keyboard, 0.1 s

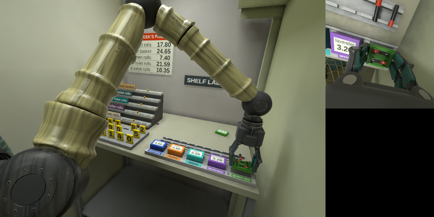R 320 352 478, 0 100 0, 92 0 -40, 65. Camera 1249, 1 30 95, 100 -4 0

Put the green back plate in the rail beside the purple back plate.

> a1 f5 s1 x9
